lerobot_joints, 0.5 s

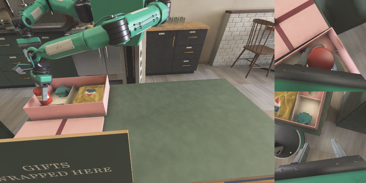R joints 72 112 -83 129 97 -58 -28, 359 -495 218, 30 22 -93, 66 -75 3, 65. L joints 86 -20 -105 61 74 -65 63, 589 -289 130, 33 -16 -93, -41 -91 1, 55. Torso joints 627. Base. Camera 985 304 541, -77 -18 -61, -21 98 -2
{"right_j1.pos": 72.0, "right_j2.pos": 112.5, "right_j3.pos": -83.3, "right_j4.pos": 129.3, "right_j5.pos": 97.3, "right_j6.pos": -57.5, "right_j7.pos": -27.9, "right_grip.pos": 59, "left_j1.pos": 85.8, "left_j2.pos": -19.6, "left_j3.pos": -105.3, "left_j4.pos": 61.0, "left_j5.pos": 73.5, "left_j6.pos": -64.5, "left_j7.pos": 63.2, "left_grip.pos": 50, "t1.pos": 627.1, "forward.pos": 0.0, "left.pos": 0.0, "turn_left.pos": 0.0}

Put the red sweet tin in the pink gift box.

{"right_j1.pos": 72.0, "right_j2.pos": 112.5, "right_j3.pos": -83.2, "right_j4.pos": 129.3, "right_j5.pos": 97.2, "right_j6.pos": -57.5, "right_j7.pos": -27.9, "right_grip.pos": 59, "left_j1.pos": 82.7, "left_j2.pos": -21.3, "left_j3.pos": -106.7, "left_j4.pos": 57.0, "left_j5.pos": 71.6, "left_j6.pos": -62.8, "left_j7.pos": 62.1, "left_grip.pos": 41, "t1.pos": 627.2, "forward.pos": 0.0, "left.pos": -0.1, "turn_left.pos": 0.0}
